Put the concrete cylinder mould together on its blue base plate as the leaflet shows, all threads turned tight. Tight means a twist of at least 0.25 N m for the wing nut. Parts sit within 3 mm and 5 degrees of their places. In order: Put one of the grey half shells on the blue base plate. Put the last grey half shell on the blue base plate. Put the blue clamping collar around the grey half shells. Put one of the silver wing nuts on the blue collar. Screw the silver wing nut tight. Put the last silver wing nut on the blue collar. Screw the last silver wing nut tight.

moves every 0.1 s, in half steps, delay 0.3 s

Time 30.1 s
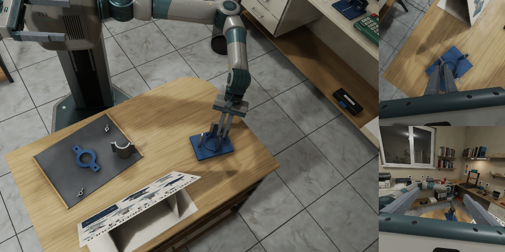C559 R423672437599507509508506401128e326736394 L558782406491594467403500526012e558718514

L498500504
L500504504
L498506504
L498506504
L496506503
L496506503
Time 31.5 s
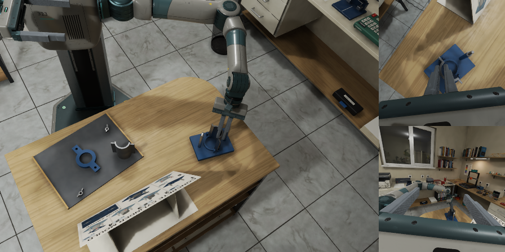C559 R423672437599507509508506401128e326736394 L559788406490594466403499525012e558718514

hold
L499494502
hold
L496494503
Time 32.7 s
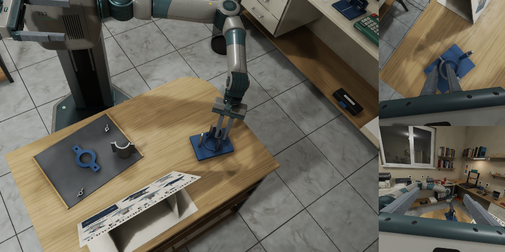C559 R423671438599507509508506401128e326736394 L558788406491594466403500525023e558718514

L497492501
L497472501
L497448501
L496416500500498500500
L488394501500498500504
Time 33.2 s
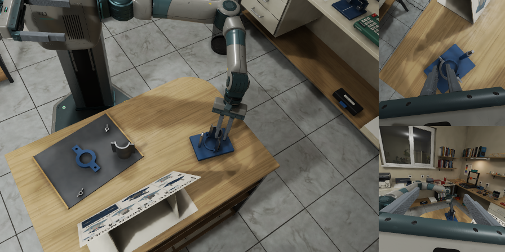C559 R423672438599507509508506401128e326736394 L559788406491594466403500525023e558718514

L470392499500492500500
L444408496503486499507
L414440490503478499500
L390464485503472499507
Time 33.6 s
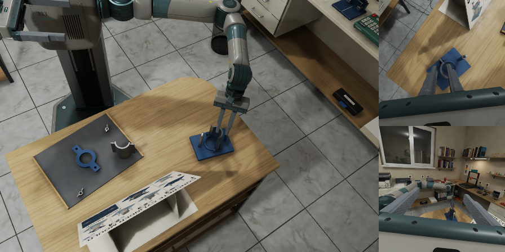C559 R423672438599507509508506401128e326736394 L558774406491593466403499524027e558716514

L374486484502466501500
L369494486502464501507
Re502502501 L367498485502464501500e493496430
L367500485502466501506
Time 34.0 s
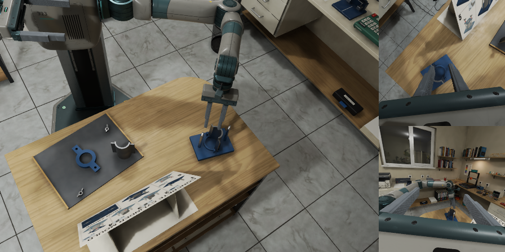C559 R423672437599507509508506401128e326736394 L544765404496594466401500511041e558715511

L366502484502466501500
L365504486502464501507
L365508486502464501500
L366510487500464500507
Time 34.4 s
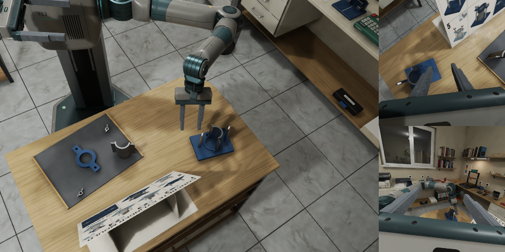C559 R423672438599507509508506401128e326736394 L522765401503594466400500490054e557715501

L366512487502464501500e453500367
L368514488502464501507e442500361
L367514485502464501500e430500358
L366518487502466501507e421504360
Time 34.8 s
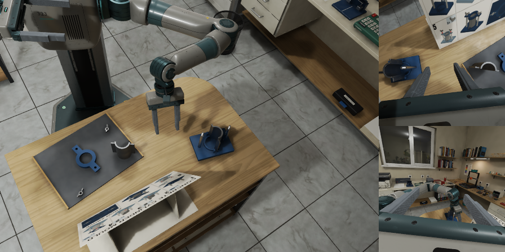C559 R423672437599507509508506401128e326736394 L500766399510594468405500470068e553715482

L366518487502466501500e408506363
L368518488502466501505e401498368
L375516489500466500500e399478383
L385514490500470500503e400464399
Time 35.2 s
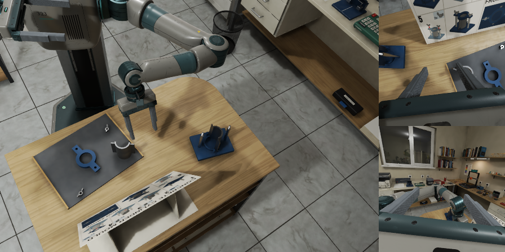C559 R423672437599507509508506401128e326736394 L477769396516595472413500451082e542715459

L409510492500476500500e417474423
L434506495500482500500e437486446
L462502500e465502470
L484502501499494502500e485502489
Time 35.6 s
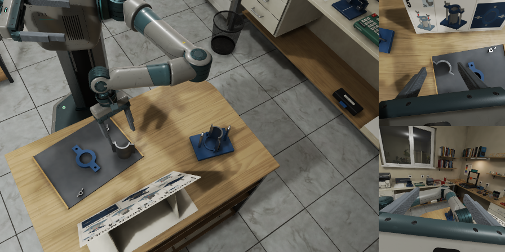C559 R423672437599507509508506401128e326736394 L457773394521595476424500435090e525712439

L495500502e495502497
Le500502500
hold
hold
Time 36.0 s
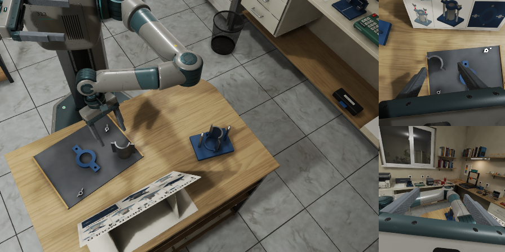C559 R423672437599507509508506401128e326736394 L450773394522595478428500430090e517711432

hold
L502508501500502500485
L505518498500502500460
L508530497500502500460
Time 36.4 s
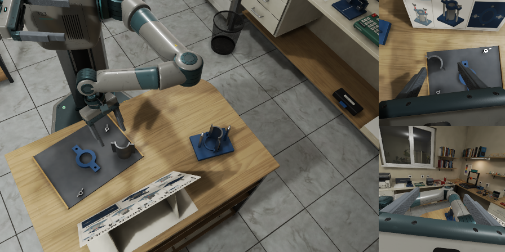C559 R423671438599507509508506401128e326735394 L450773393522595477428500430090e517711432

L510538494500500500473
L511544492
L511546492
L511548492
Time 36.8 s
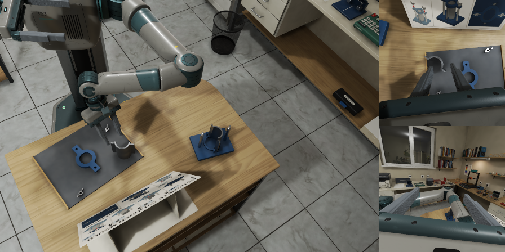C559 R423672437599507509508506401128e326736394 L451777393522595477428500431050e518712432

L511548490
L511546492
L510540494
L506526496
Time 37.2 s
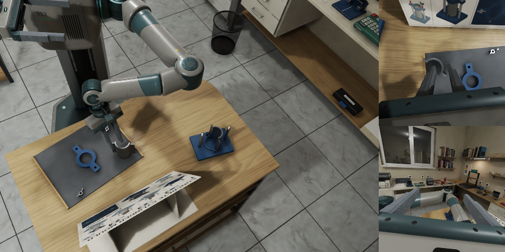C559 R423672437599507509508506401128e326736394 L453785391522595478428500431034e519717433

hold
hold
L497498501500500500466
hold
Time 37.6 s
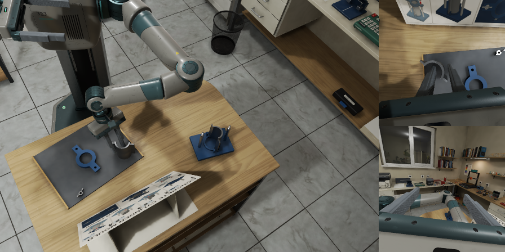C559 R423672437599507509508506401128e326736394 L455792390522595478428500431034e519722434

hold
hold
hold
hold
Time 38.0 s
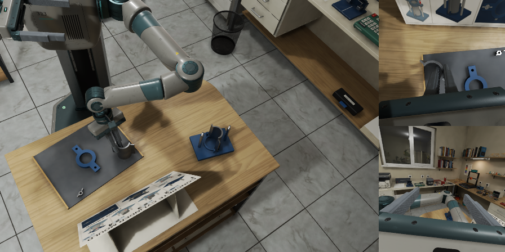C559 R423671438599507509508506401128e326736394 L455792390522595478428500431012e519722434

hold
hold
L501498503
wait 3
L499474502500508500500
L502446501500516500500e512466508
L514410502498528499500e528442520
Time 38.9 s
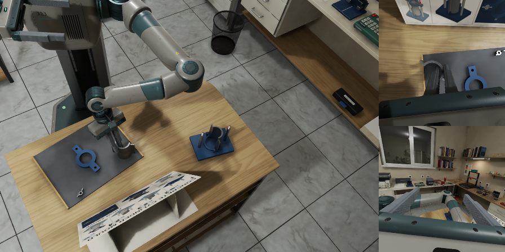C559 R423672437599507509508506401128e326736394 L455792390521595477428500431012e520722434

L530386508498536499500e540432537
L558386517499540497500e566436565
L584392520500542500500e579446589
L602408524501542498500e589460607
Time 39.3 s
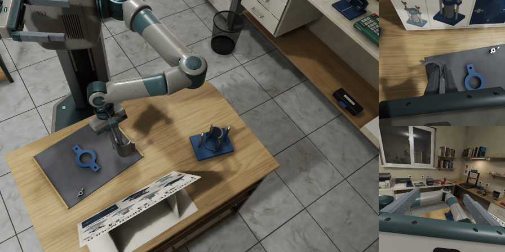C559 R423671437599507509508506401128e326735394 L456783390519595475421500439012e522718436

L610414526500542500500e584472616
L611422528498542499500e579478622
L615428528498542499500e571486625
L619436530499542497500e564494626
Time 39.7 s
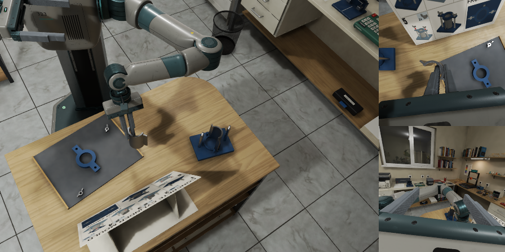C559 R423672437599507509508506401128e326736394 L470766393512595472408500460012e534708449

L625448531499542497500e555502626
L627460532499544497500
L629472531498544499500
L631484532499542497500
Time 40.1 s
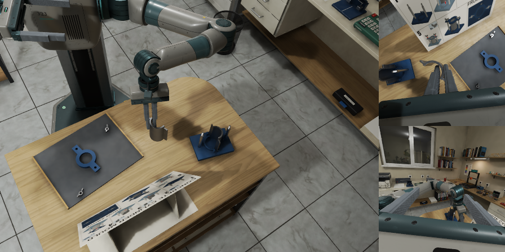C559 R423672438599507509508506401128e326736394 L490755397505595469401500483012e548705471

L630494533499542497500
L632500534499542497500
L630502533499542497500
L626502534498538499500
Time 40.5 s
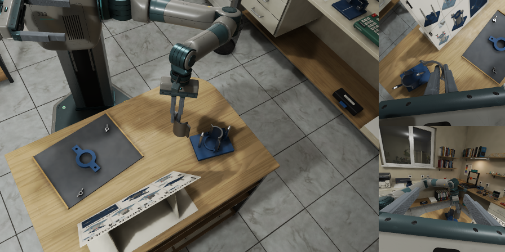C559 R423671438599507509508506401128e326736394 L512752402497595469400499509012e555708492

L614502530499536497500
L592500526499528497500
L567498519499522497500
L536496513
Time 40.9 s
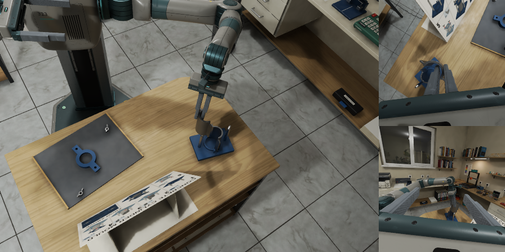C559 R423672438599507509508506401128e326736394 L534753407489595470405499532012e558711506

hold
hold
hold
hold
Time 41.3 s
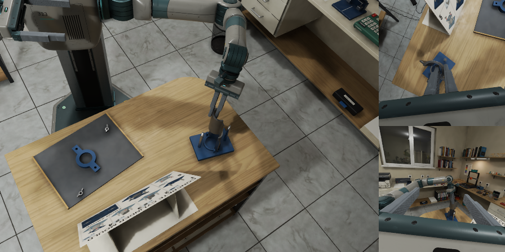C559 R423672437599507509508506401128e326736394 L546754410486595472410500543012e558712511

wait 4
L495518502
L495544502
L496576503
L498592504
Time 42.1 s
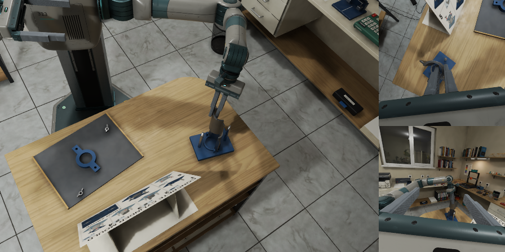C559 R423672437599507509508506401128e326736394 L546754410486595472410500543012e558712511

L498600504
L498598504
L496582503
L496562503e501504498
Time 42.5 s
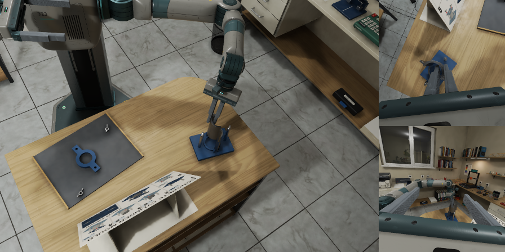C559 R423672437599507509508506401128e326736394 L545767410486595472410500543012e558714513

L496534503e502500496
Le502498496
hold
hold
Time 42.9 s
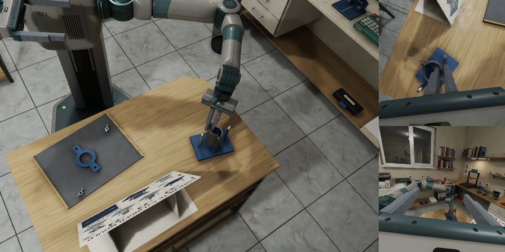C559 R423671437599507509508506401128e326736394 L545781410486595472410500543012e558716514

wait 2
L501496503
L503498504
L506500505
L506502505
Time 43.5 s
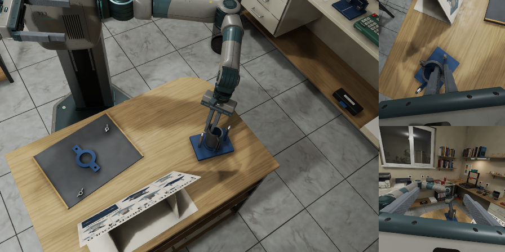C559 R423672437599507509508506401128e326736394 L545783410486595472410500543012e558716514

L505504504
L500506504
L498506504498502499500
L498506504
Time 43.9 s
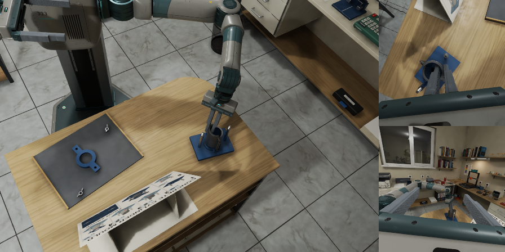C559 R423672437599507509508506401128e326736394 L546783410486595472410500543012e558716515

L499506502
L499506502
L497508501
L497508501
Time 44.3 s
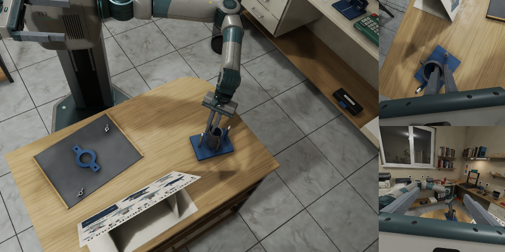C559 R423672437599507509508506401128e326736394 L547786410486595472410500544012e558716515

L496494503
hold
hold
hold
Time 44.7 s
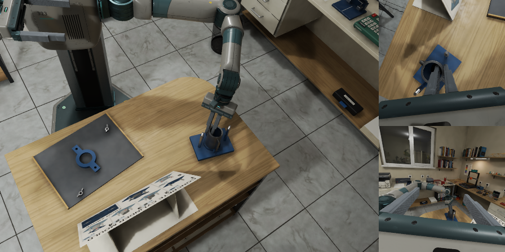C559 R423672438599507509508506401128e326736394 L547788410486595472410500544012e558717515

hold
L499494502
hold
hold
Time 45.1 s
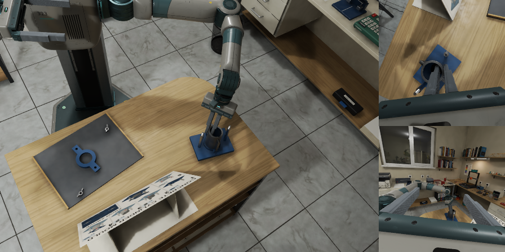C559 R423672437599507509508506401128e326736394 L547787410486595472410500544012e558717515

L500496500
hold
L499496497
L501496498
L502494501
L501494503498500499500
L500496504
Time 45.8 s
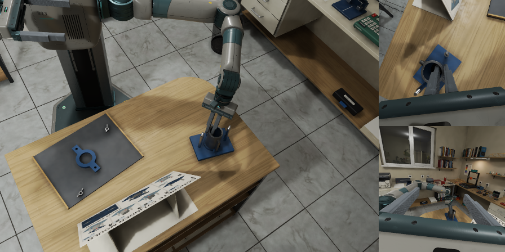C559 R423672438599507509508506401128e326736394 L547787410486595472410500544012e558717514

L497496505
L496496505
L495494502
L495494497
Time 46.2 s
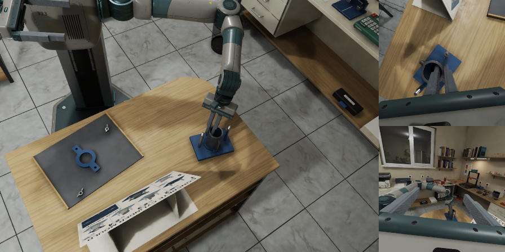C559 R423672437599507509508506401128e326736394 L547788410486595472410499544012e558717514

L497494496
L499496497
L500496500
L502496501
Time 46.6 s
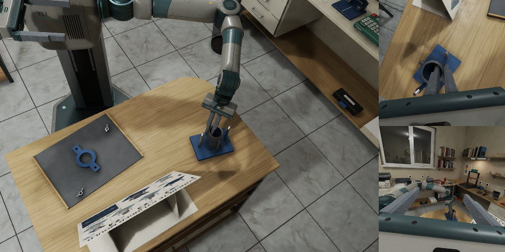C559 R423672438599507509508506401128e326736394 L547788410486595472410500544012e558717515

L501494503
L499494502
hold
L497494501
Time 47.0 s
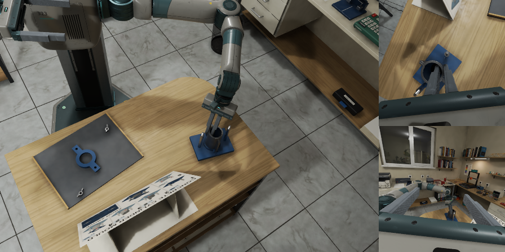C559 R423672438599507509508506401128e326736394 L547788410486595472410499544012e558717514

hold
hold
L497498501498500499511
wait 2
L498498504
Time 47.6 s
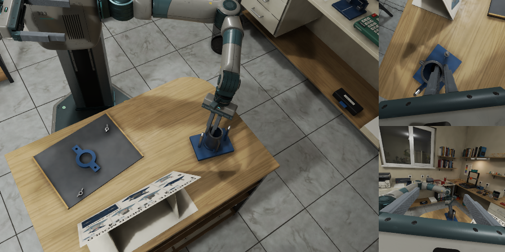C559 R423672437599507509508506401128e326736394 L547788410486595472410500544012e558717514

hold
hold
hold
L497472501
L497444501
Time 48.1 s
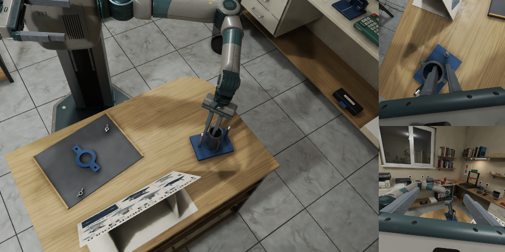C559 R423672438599507509508506401128e326736394 L547788410486595472410500544023e558717514

L493406501
L482388500500498500506
L456392495500496500500
L427414490502492501509
L397446484502490501500
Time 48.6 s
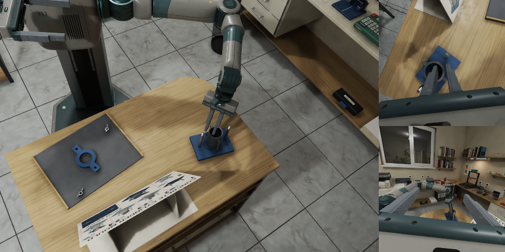C559 R423672437599507509508506401128e326736394 L547781410486595471410500544023e558716515

L374472480500486500508
L361490480500486500500
Re502502501 L355496479500484500508e492494428
L355498479500486500500
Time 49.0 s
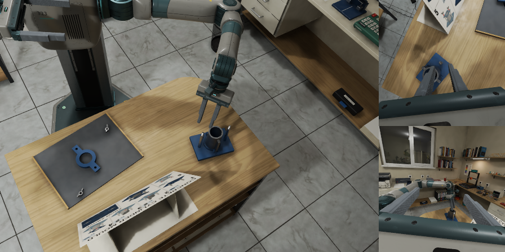C559 R423672438599507509508506401128e326736394 L537766408487595471408500540038e558714511

L356502478499486502509
L357508478499486502500
L357514478499484502508
L357522478500484500500e466504382
